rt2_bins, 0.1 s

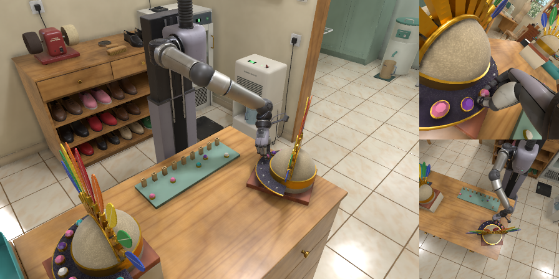R 593 -45 70, 24 10 -97, 37 -93 0, 11, tips 13 22 105, 13 54 106, 5 38 55, -8 35 49. Base. Camera 1130 -860 839, -60 55 -58, 68 73 -1

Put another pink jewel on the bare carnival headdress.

0 128 128 128 128 128 128 215 128 126 128 128 130 128 128 128 128 128 128 128 128 128 128
